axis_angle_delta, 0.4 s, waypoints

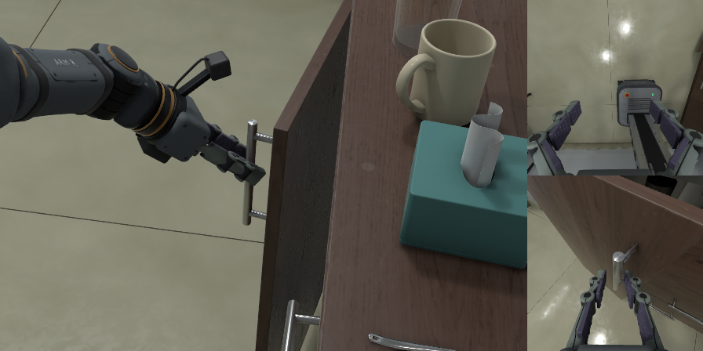R 539 -506 680, 36 -65 -67, -88 -48 0, 31. L 424 216 843, 0 0 -100, 0 -100 0, 106. Camera -296 -599 1366, 76 6 -64, 13 -99 6

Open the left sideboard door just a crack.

right position: -3.0 5.3 5.4; rotation: 0.57 0.81 0.10 0.1; gripper: 7.1
left position: -0.1 0.0 0.0; rotation: -0.51 -0.86 0.02 0.1
